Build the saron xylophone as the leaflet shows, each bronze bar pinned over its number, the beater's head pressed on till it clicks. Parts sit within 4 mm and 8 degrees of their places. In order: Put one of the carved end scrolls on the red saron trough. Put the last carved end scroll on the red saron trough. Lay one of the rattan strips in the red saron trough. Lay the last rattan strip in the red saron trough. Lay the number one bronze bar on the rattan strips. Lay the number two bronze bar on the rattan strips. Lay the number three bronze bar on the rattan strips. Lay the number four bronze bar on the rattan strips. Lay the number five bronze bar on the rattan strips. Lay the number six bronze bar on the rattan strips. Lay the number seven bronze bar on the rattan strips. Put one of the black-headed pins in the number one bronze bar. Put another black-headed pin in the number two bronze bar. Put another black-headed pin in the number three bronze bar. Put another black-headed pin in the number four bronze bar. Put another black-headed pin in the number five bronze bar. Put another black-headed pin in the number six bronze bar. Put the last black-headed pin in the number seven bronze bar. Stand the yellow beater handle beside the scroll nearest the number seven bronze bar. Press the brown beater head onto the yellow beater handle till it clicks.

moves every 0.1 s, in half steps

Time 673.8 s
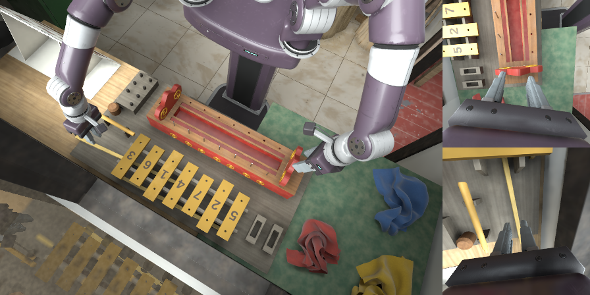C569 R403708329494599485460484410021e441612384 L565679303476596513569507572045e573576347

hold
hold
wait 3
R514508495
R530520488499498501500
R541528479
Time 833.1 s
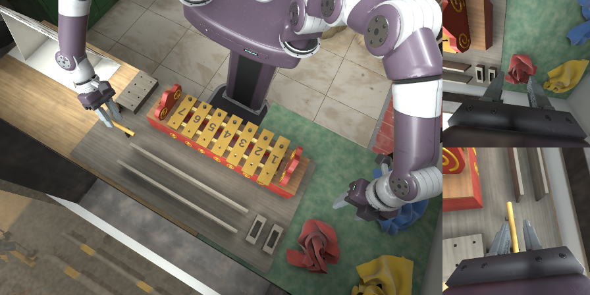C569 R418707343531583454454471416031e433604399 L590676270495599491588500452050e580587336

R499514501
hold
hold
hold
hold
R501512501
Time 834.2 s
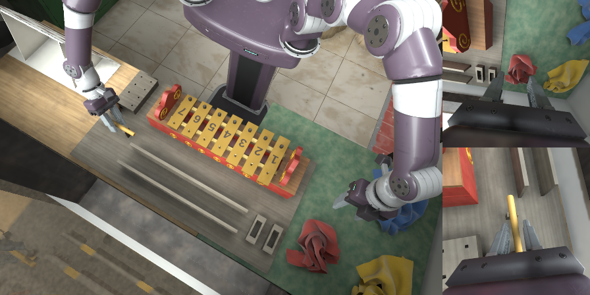C569 R419716343531583453453471417031e431612397 L590676270495599491588500452050e580587336

hold
hold
hold
R501500501500500500470
hold
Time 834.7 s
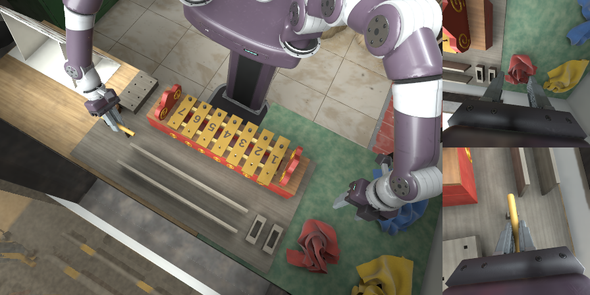C569 R419717343531583453453471417013e431613397 L590676270495599491588500452050e580587336

hold
hold
R499486501
R499466501
R500446503500498503500
R501434504500492506500
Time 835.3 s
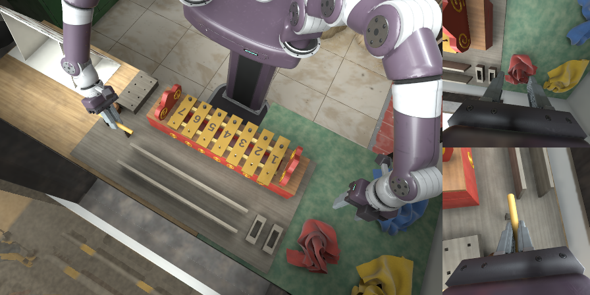C569 R418711343530583453454470417013e432608398 L590676270495599491588500452050e580587336

R501440504501480513500
R501458504502466525500
R503470506504450538500
R503472509505438548500
R500470508505434551500
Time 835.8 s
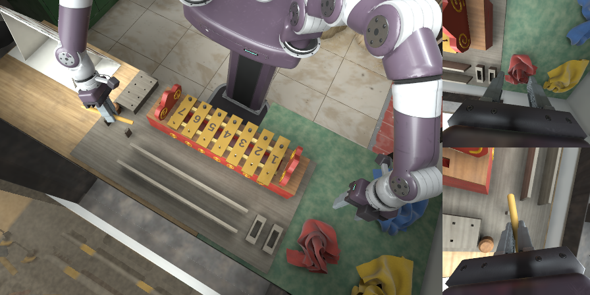C569 R419700344521591464494465407013e439596398 L590676270495599491588500452050e580587336

R500470508506432552500
R498470507505430554500
R497468506506430555500
R500468506505434554500
R503468509501438552500
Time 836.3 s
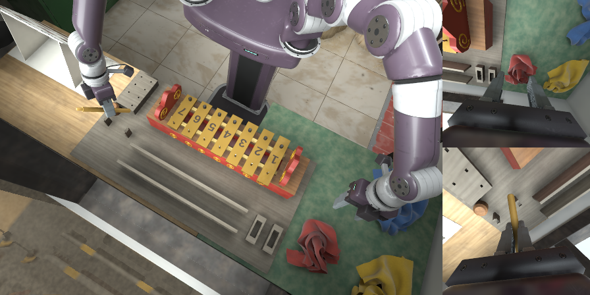C569 R418692346493596474563484424013e451586399 L590676270495599491588500452050e580587336

R518470524491450551500
R542474552474468548500
R560476573458480540500
R568478582453484532500
R567484560456470521500
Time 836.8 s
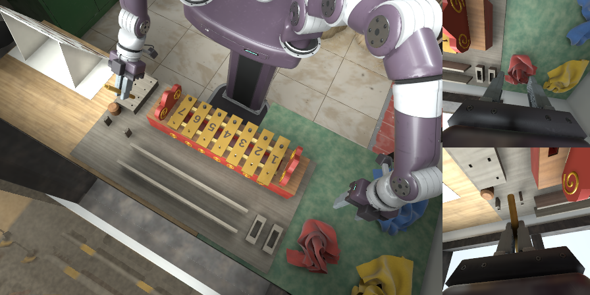C569 R430685359466577446585500447013e463577411 L590676270495599491588501452050e580587336

R558494528466448508500
R551502506475428500500
R550504499480418497500
R549504502480416497500
R547504505480416497500
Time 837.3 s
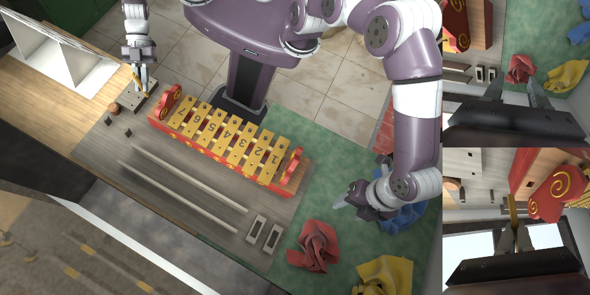C569 R445685361508560421600497507013e450582416 L590676270495599491588500452050e580587336

R542504509483422497500
R535504510486432497500
R527506507487444498500
R523510503492458500500
R518512499494472500500
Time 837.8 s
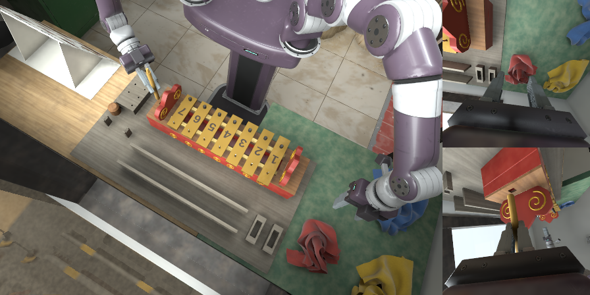C569 R455687363553551432580499560013e439591413 L590676270495599491588500452050e580587336

R514514492
R509512492
R503506497
hold
hold
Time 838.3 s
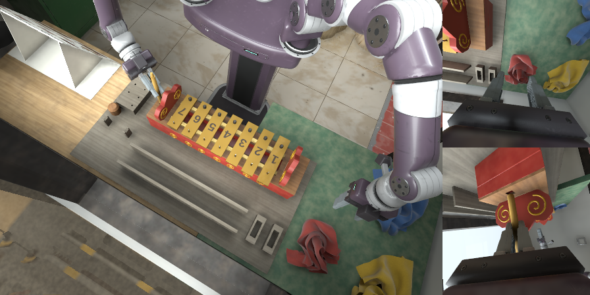C569 R457689361556550434576500565013e438594410 L590676270495599491588500452050e580587336

hold
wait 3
R501502501499498501500
R504506501
R503510503499500501500
R500510503
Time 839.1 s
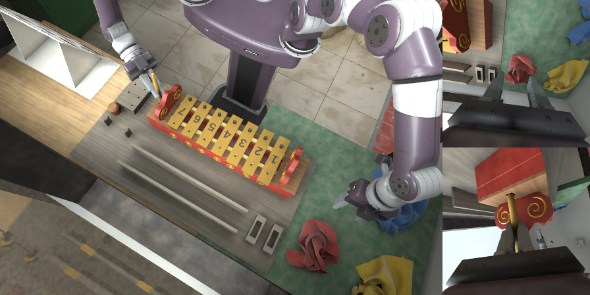C569 R458690361556550434576501565013e438595410 L590676270495599491588500452050e580587336

R499506501
R499504501
hold
hold
hold
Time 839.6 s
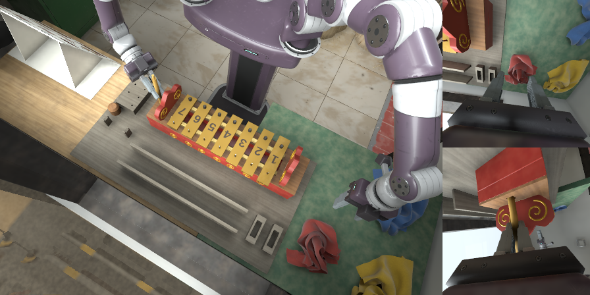C569 R458692361556550434576501565013e437596409 L590676270495599491588500452050e580587336

R500512503
R500524503
R499528501
R499522501
hold
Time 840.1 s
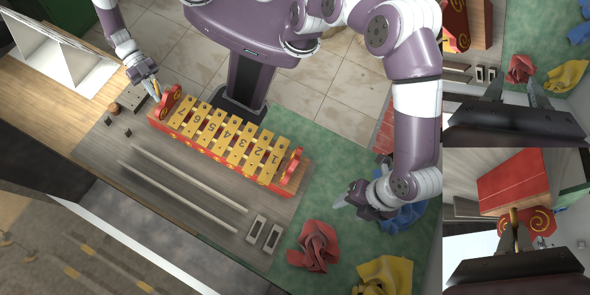C569 R458697361556550434576501565013e435601408 L590676270495599491588500452050e580587336

R501502501
hold
hold
R500498503500500500516
hold
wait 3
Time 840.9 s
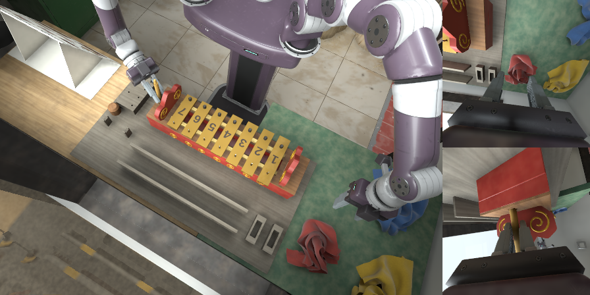C569 R458698361556550434576501565029e435601408 L590676270495599491588500452050e580587336

hold
R497498503
R487498515
R477498528500502500500
R471494531501514499500
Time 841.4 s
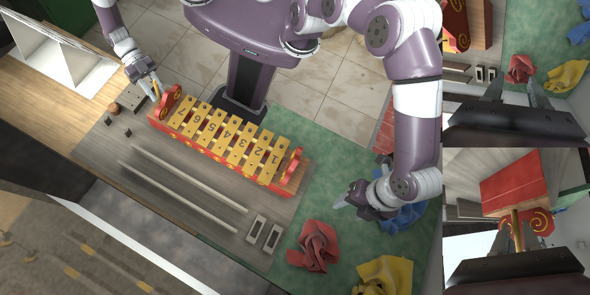C569 R455697364556550433576501564029e433601411 L590676270495599491588500452050e580587336

R471486525503526500500
R473476515507544502500
R473468509511560500500
R472464508513570499500
R469462511513574502500
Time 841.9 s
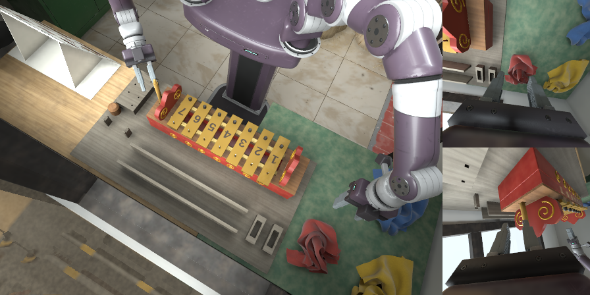C569 R447691368523555420597497526029e440591418 L590676270495599491588500452050e580587336

R466462514513576502500
R466460516514578500500
R466460516517578500500
R466458511523572500500e598432497 Le500502500
R468458487540552489500e576426501 Le500504500
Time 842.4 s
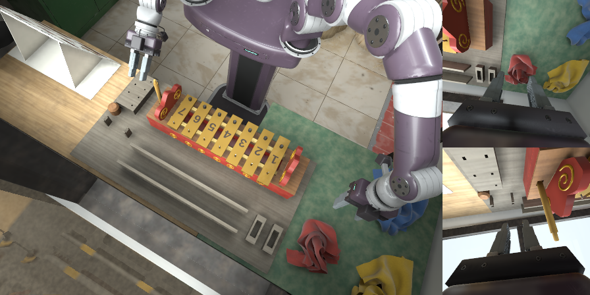C569 R438681371469566432591499458029e463574420 L590676270495599491588500452050e580587336

R472460460554530475500
R480466447553510468500
R482476450546500470500
R464498468537502475500
R439530486530512479500
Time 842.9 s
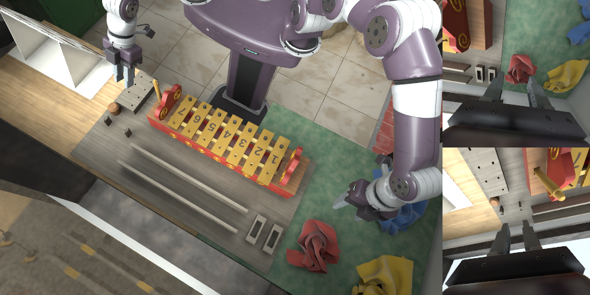C569 R432675361481594471584500446029e466566415 L590676270495599491588500452050e580588336

R419560506523518483500
R411580517517522489500
R418588519511522492500
R438592516507518496500
R459586512504510499500
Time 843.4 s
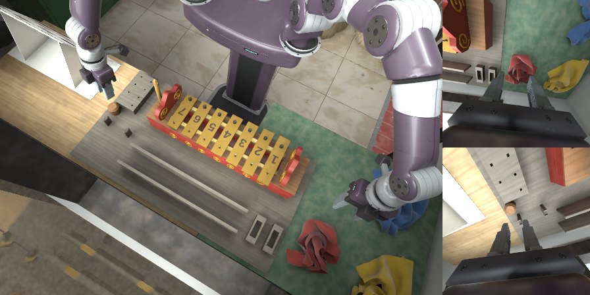C569 R412695363490599488573499432029e446583402 L590676270495599491588500452050e580588336

R479572507501506501500
R490554504
R496538504500500503500
R499522504
R500510503
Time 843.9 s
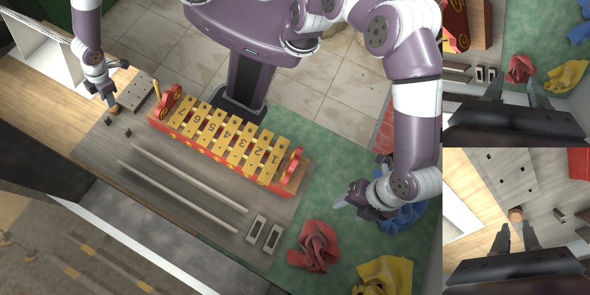C569 R409709364490599490572500430029e441593398 L590676270495599491588500452050e580587336

hold
hold
hold
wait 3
R501506501500500500526
R501514501
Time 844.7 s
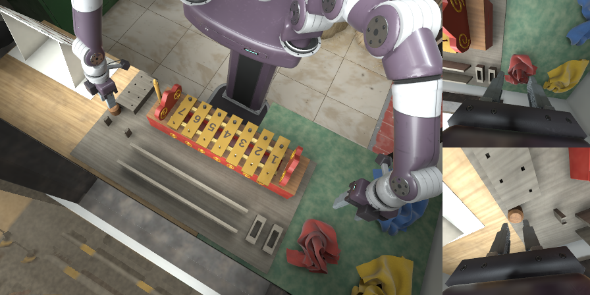C569 R409710364489599490572500430043e440594397 L590676270495599491588500452050e580588336

R501520504
R501524504
R501530504
R501536504
R500538503
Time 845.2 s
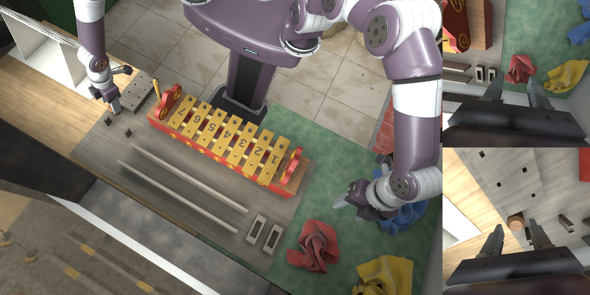C569 R409717365490599490572500430055e439599395 L590676270495599491588500452050e580588336

R500538503
R500532503
R499520501
R501510501
hold
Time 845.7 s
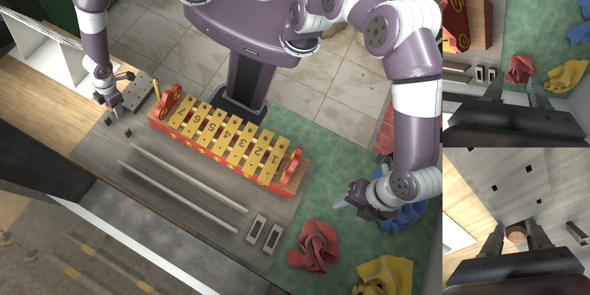C569 R409724365489599490572500430055e437605394 L590676270495599491588500452050e580588336

hold
hold
R499498501500500500460 L481496515500506503540
R499494501500500500460 L460494531498514507540
R497480500500498500460 L433490548494526514536
